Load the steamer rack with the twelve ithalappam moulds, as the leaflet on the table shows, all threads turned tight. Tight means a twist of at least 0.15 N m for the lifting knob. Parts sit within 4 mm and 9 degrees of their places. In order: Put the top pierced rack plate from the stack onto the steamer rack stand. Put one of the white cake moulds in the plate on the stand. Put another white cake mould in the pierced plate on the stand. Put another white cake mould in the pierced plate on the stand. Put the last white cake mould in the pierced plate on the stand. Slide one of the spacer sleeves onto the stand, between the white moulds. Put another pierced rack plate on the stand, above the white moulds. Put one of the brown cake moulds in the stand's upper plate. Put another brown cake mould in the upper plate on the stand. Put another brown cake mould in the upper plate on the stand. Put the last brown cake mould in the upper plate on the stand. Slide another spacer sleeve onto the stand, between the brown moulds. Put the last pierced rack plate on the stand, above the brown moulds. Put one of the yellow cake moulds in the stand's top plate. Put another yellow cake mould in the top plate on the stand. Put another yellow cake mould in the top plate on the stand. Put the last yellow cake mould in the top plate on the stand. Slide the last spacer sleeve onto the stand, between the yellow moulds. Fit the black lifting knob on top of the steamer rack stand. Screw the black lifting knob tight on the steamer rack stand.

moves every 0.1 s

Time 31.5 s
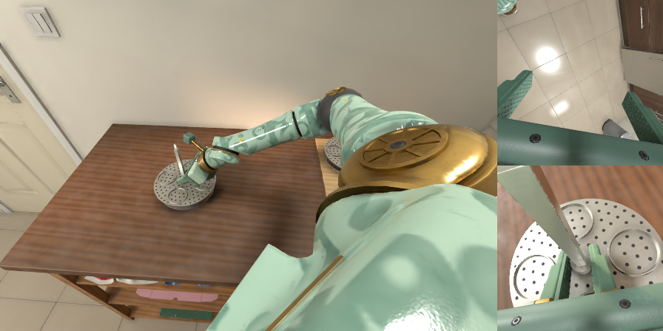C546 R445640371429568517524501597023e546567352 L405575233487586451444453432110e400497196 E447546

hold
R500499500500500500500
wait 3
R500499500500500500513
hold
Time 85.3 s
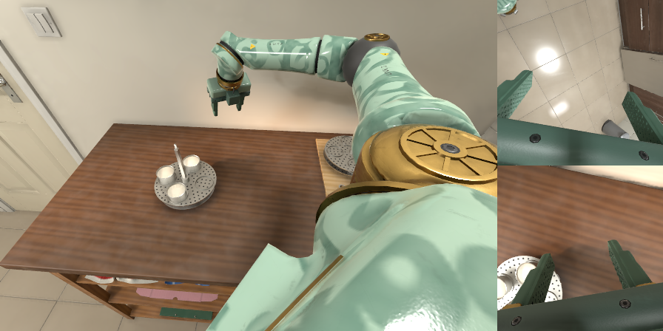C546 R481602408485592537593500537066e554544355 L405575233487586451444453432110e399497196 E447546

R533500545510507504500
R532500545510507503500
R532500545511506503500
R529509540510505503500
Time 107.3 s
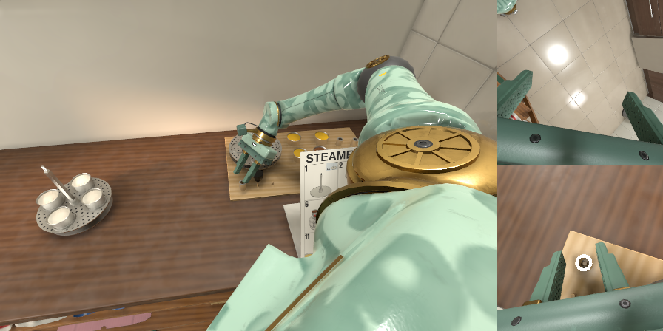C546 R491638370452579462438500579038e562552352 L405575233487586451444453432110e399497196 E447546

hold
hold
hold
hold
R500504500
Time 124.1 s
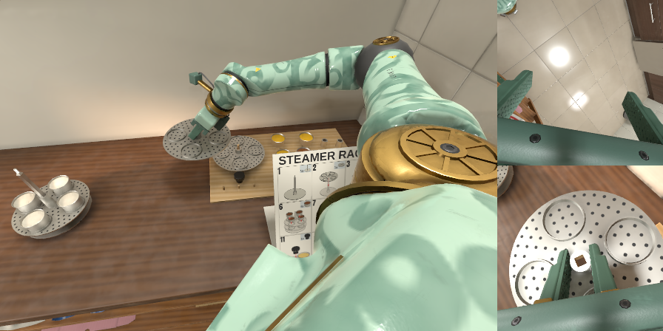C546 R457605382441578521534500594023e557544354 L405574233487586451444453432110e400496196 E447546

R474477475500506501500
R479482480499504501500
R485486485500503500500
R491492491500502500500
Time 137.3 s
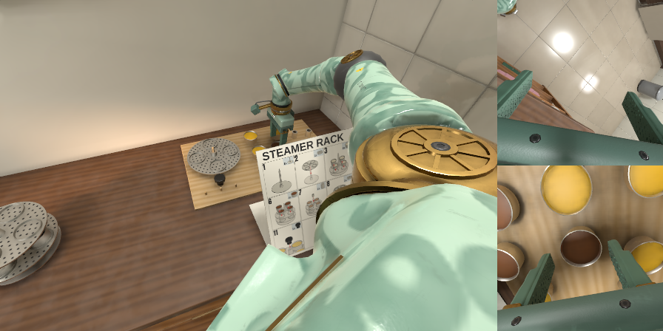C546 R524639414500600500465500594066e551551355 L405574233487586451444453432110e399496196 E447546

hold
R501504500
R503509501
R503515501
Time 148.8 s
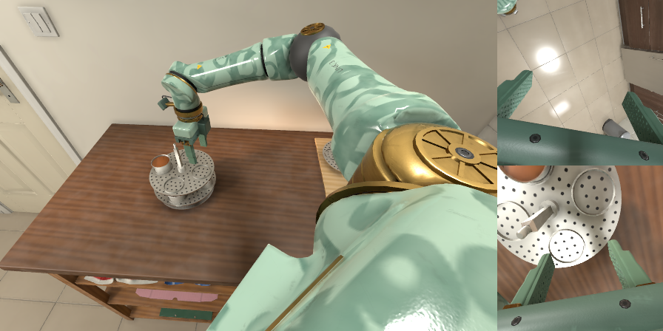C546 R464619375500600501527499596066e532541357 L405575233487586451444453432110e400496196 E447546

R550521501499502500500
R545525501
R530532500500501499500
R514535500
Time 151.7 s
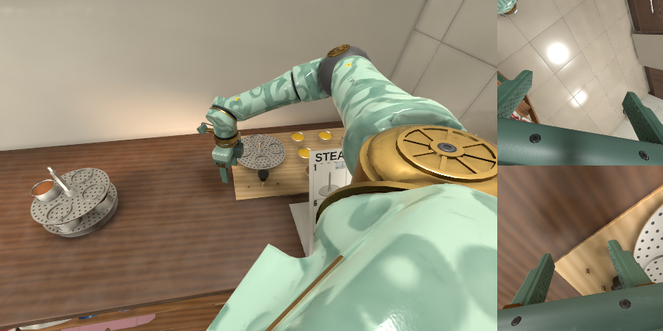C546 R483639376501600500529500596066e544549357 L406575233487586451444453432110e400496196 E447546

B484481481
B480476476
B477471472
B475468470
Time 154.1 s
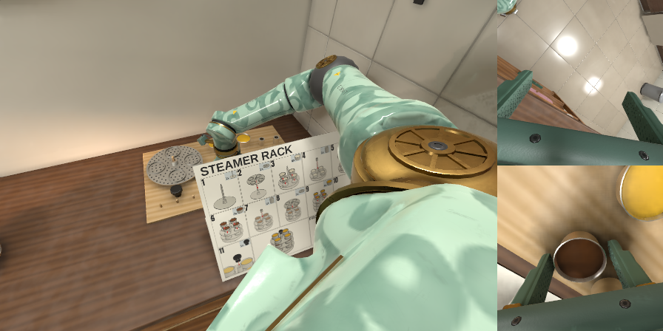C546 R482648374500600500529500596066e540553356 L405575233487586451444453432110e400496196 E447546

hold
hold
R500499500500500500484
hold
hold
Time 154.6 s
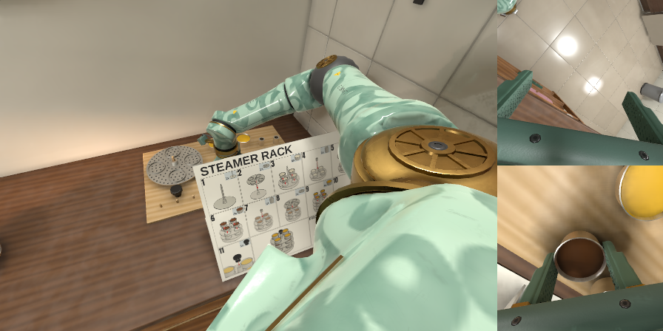C546 R482648374500600500529500596054e540553356 L405575233487586451444453432110e400496196 E447546

hold
R500498500
R498492500500501500495
R495485501500502500500
R486478504500507500500
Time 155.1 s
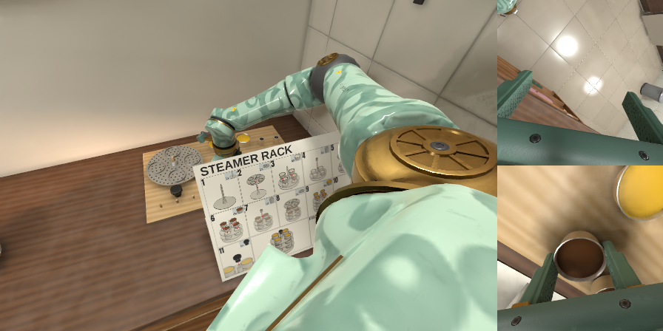C546 R481645374500600500530500595054e540552356 L405574233487586451444453432110e400496196 E447546

R476474508500512501500
R468473510500516500500
R464473512500517500500
R462474512500518500500
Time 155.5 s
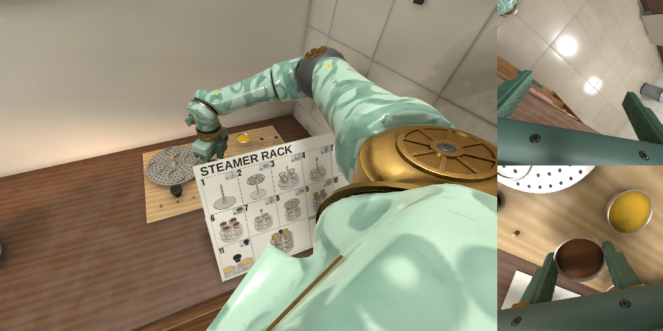C546 R469635379500600499549501587054e532550357 L405574233487586451444453432110e400496196 E447546

R463475512501518500500
R466478511501517500500
R470480509501515500500
R477485507501512500500
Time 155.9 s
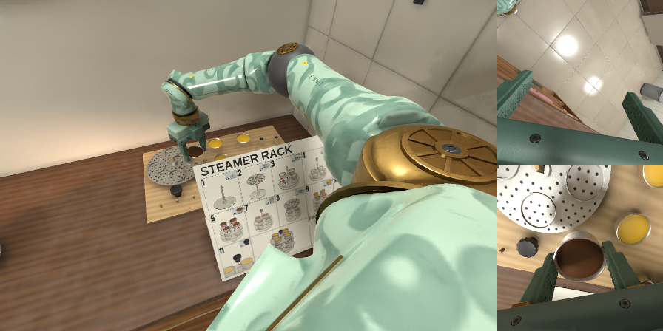C546 R455626383500600499569500572054e518548355 L405575233487586451444453432110e400496196 E447546

R484489505501508501500
R492494503
R498497501500501500500
hold
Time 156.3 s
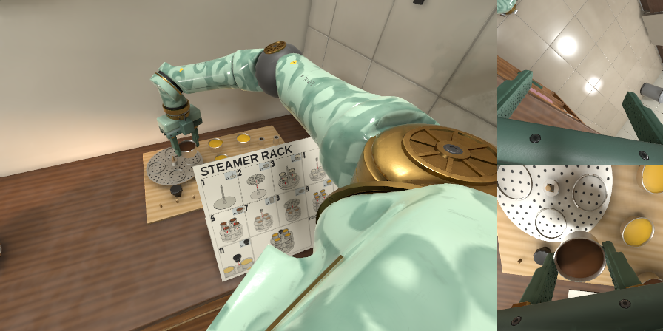C546 R450623385500600500574500567054e513547354 L405574233487586451444453432110e400496196 E447546

R500500499
hold
B502503502
B506508507
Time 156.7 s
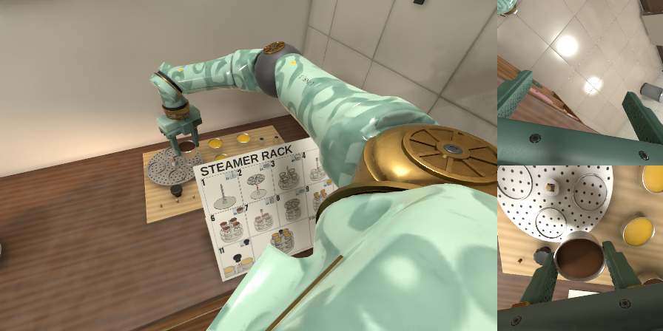C546 R450623385500600500574500567054e513547354 L405574233487586451444453432110e399496196 E447546

B511513512
B515518517
B518523521
B521527524
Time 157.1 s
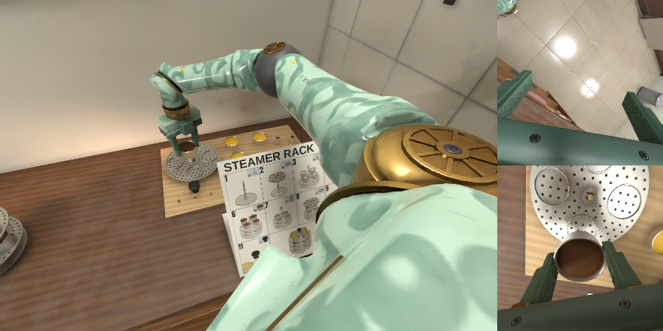C546 R450623384500600500574500567054e513547354 L405574233487586451444453432110e400496196 E447546

B523529527
B524531528
B524531528
B523530527
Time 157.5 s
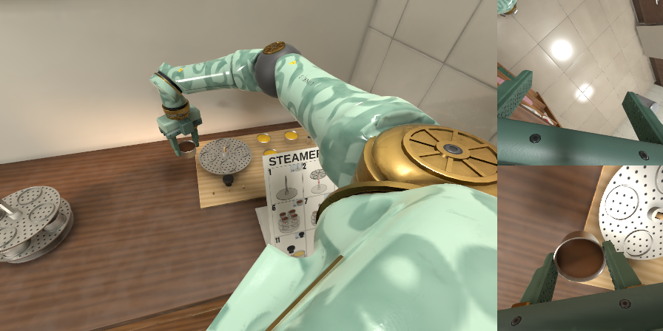C546 R450623385500600500574500567054e513547354 L405575233487586451444453432110e400496196 E447546

B522527525
B519524521
B516520518
B512515513
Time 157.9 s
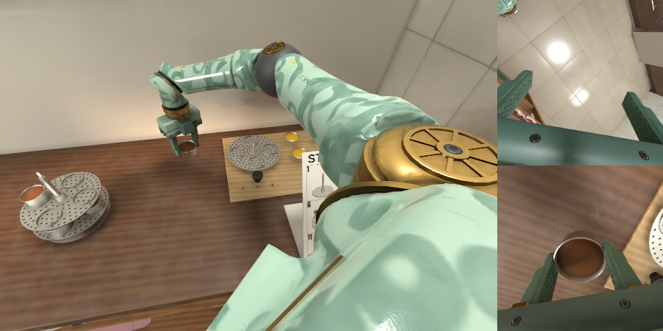C546 R450623385500600500574500567054e514547354 L405575233487586451444453432110e400496196 E447546

B507509508
hold
B503502503
B506504506
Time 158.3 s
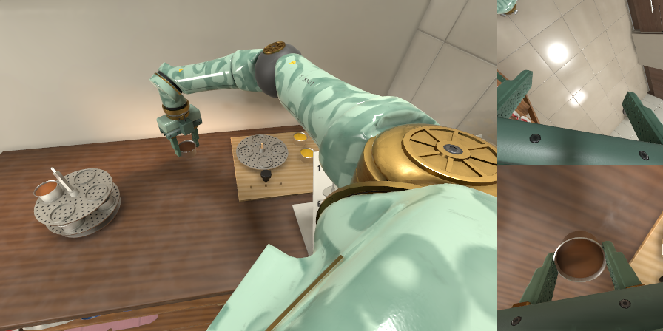C546 R450623385500600500574500567054e513547354 L405574233487586451444453432110e399496196 E447546

B510508509
B514512513
B518514516
B520516518
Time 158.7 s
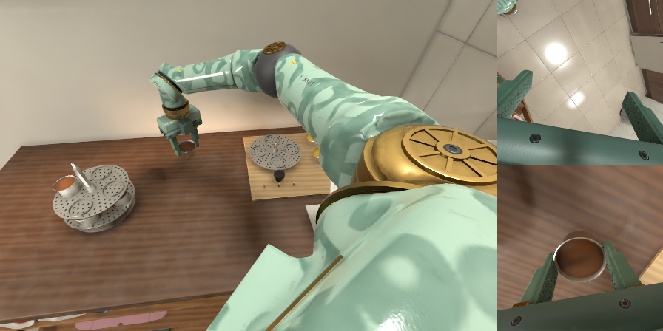C546 R450623385500600500574500567054e513547354 L405575233487586451444453432110e400496196 E447546

B522518520
B524520522
B526521523
B526521523
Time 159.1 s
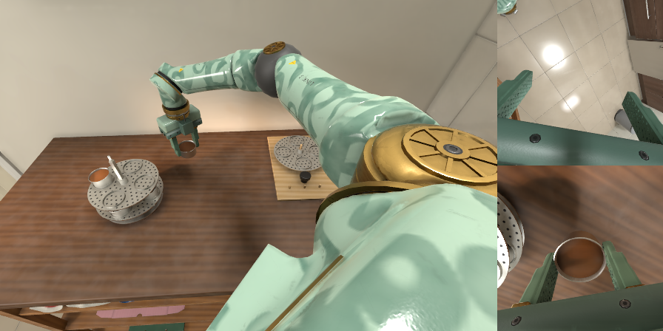C546 R450623385500600500574500567054e513547354 L405574233487586451444453432110e400496196 E447546

B525520523
B524519522
B522518521
B520517518
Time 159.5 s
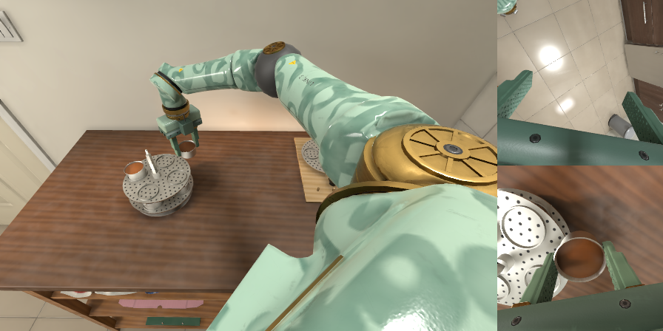C546 R450623385500600500574500567054e511547354 L405574233487586451444453432110e399496195 E447546

B517514515
B514511512
B510508509
B506505506
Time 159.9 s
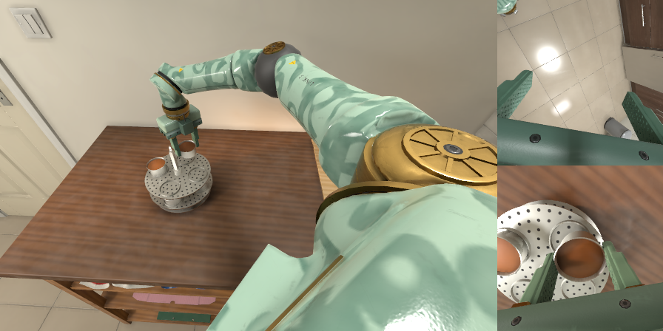C546 R450623385500600500574500567054e513547354 L405575233487586451444453432110e400496196 E447546

hold
hold
hold
hold
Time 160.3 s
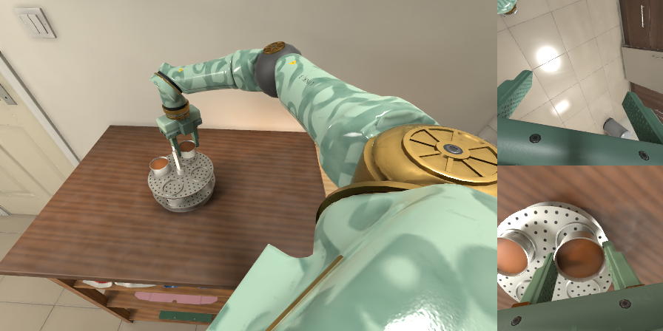C546 R450623385500600500574500567054e513547354 L405574233487586451444453432110e400496196 E447546

hold
R497504498
R496509498
R497512498
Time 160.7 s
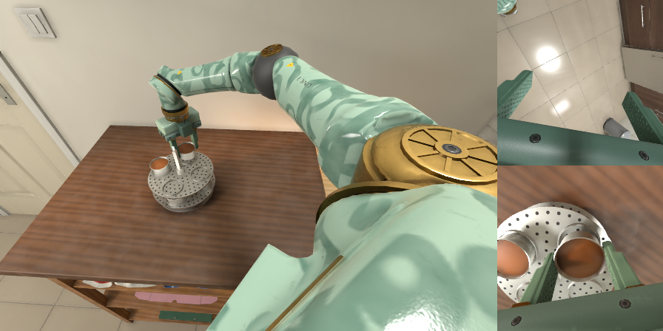C546 R449625384500600500574500567054e512549354 L405574233487586451444453432110e400496196 E447546

R499511499
R500507499
R500501500
hold
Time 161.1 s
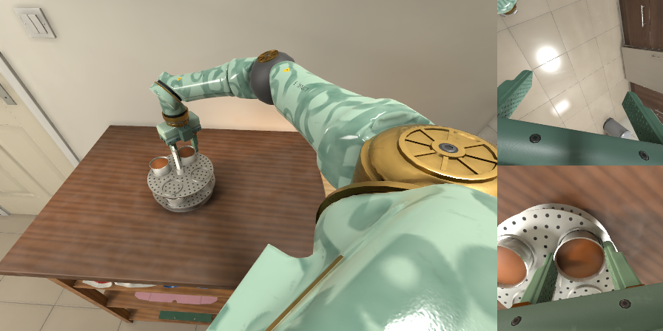C546 R449628384500600500574500567054e511550353 L405574233487586451444453432110e400496196 E447546

hold
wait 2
R499500500
hold
hold
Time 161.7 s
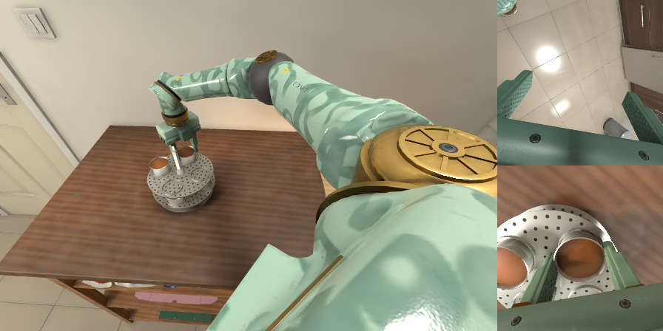C546 R449628384500600500574500567054e510550353 L405574233487586451444453432110e400496196 E447546

hold
R500500500500500500513
hold
hold
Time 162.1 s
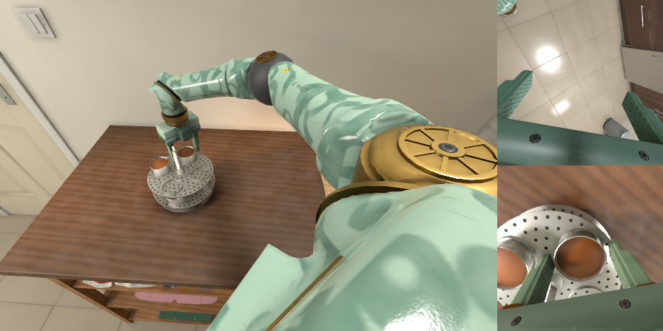C546 R449628384500600500574500567067e510551353 L405575233487586451444453432110e400496196 E447546

R501499499
R501495499
R501488500
R500478500
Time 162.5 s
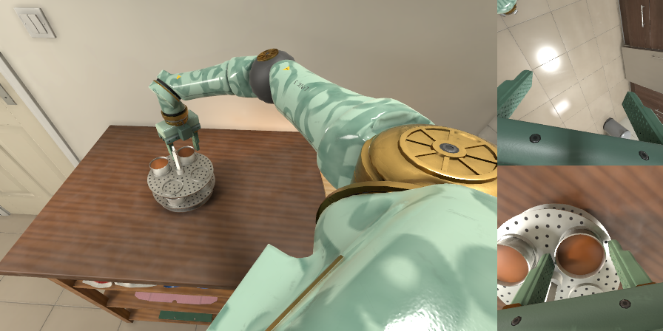C546 R449627384500600500574500567067e511549353 L405575233487586451444453432110e400496196 E447546

R500468499
R500459499
R502452499
R510464496500496500500
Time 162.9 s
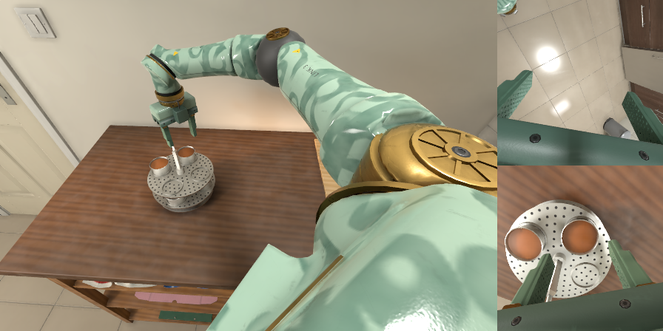C546 R449613384500600500574500567067e514541355 L405575233487586451444453432110e400496196 E447546

R525490490500490500500
R536515487499487500500
R539529486499486500500
R538535486499485499500
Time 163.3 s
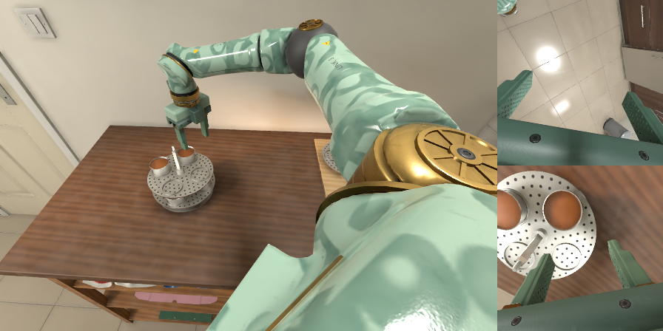C546 R459611380499600500564500577067e529540357 L405575233487586451444453432110e400496196 E447546

R537536485500485499500
R537535486500486500500
R538535486499486500500
R536533487499487500500
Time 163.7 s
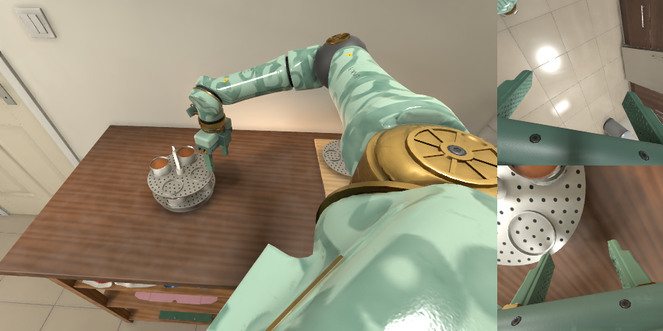C546 R477627374500600500544500590067e542545357 L405574233487586451444453432110e400496196 E447546

R531530488500488500500
R525524490500490500500
R519517492500493500500
R512510495500496500500
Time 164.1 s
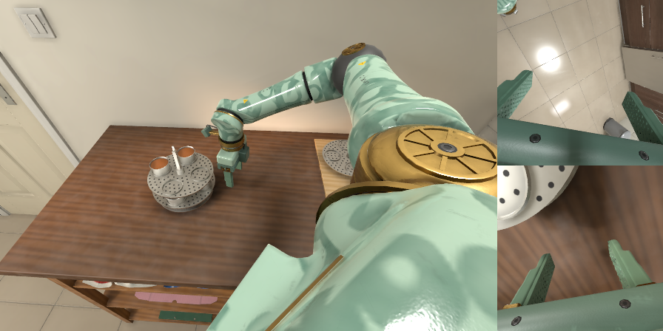C546 R488638370500600500531500595067e550548355 L405574233487586451444453432110e400496196 E447546

R505505498
hold
hold
hold
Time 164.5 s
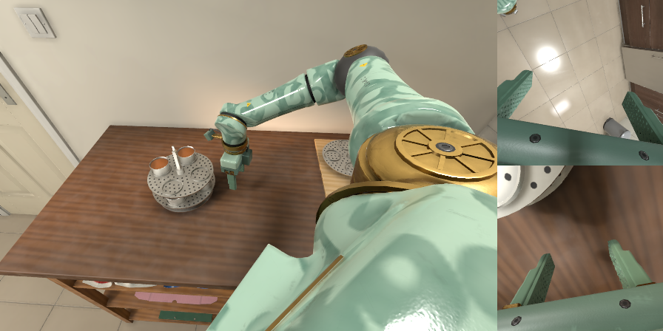C546 R489639369500600500529500596067e551549355 L405575233487586451444453432110e400496196 E447546

B498499499
B492494494
B484488488
B477483482
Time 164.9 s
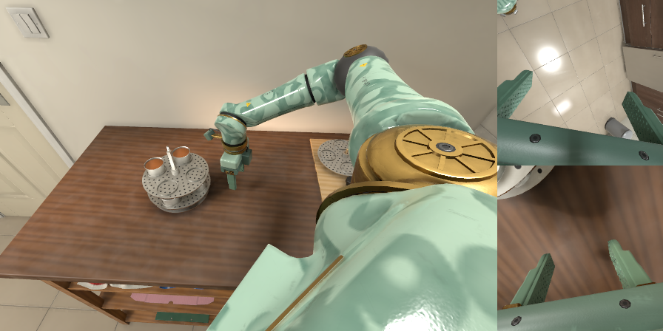C546 R489639369500600500529499596067e554549355 L406575233487586451444453432110e402496197 E447546

R504499500 B471479478
B467476475
B466476475
B468477476
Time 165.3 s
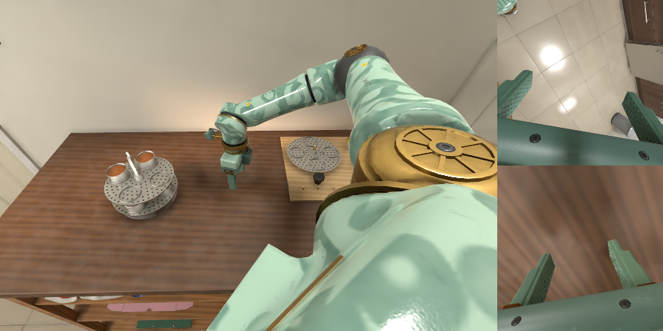C546 R489639369500600500529500596067e551549355 L405574233487586451444453432110e400496196 E447546

B471479479
B477483483
B485489489
B493495495
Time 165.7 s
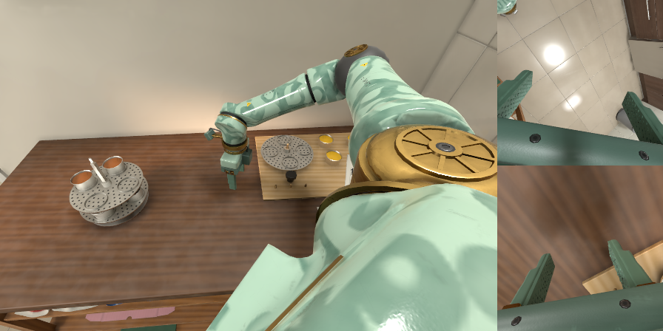C546 R488639369499600500529500596067e550549355 L405574233487586451444452432110e399496196 E447546

B495495496
B490490491
B483484486
B477479482
